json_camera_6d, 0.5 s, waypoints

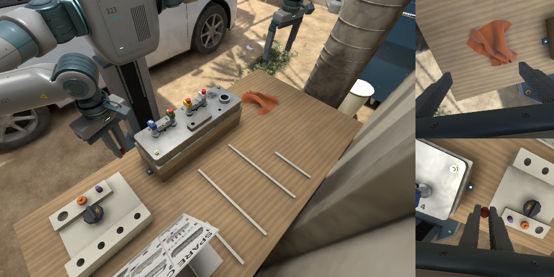R -262 37 587, -2 62 79, -51 67 -54, 16. L 308 -383 860, -1 61 79, -83 43 -35, 128. Base. Camera 1482, 1 -61 -79
{"right": {"position": [-0.262, 0.037, 0.587], "rotation": [0.859, 0.414, -0.300, -0.511, 0.671, -0.537], "gripper": 0.016}, "left": {"position": [0.308, -0.383, 0.860], "rotation": [0.555, 0.664, -0.502, -0.832, 0.433, -0.347], "gripper": 0.128}, "base": [0.000, 0.000, 0.000]}

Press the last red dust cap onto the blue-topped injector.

{"right": {"position": [-0.185, -0.081, 0.600], "rotation": [0.860, 0.415, -0.297, -0.510, 0.676, -0.532], "gripper": 0.000}, "left": {"position": [0.309, -0.383, 0.860], "rotation": [0.555, 0.663, -0.502, -0.832, 0.432, -0.349], "gripper": 0.128}, "base": [0.000, 0.000, 0.000]}
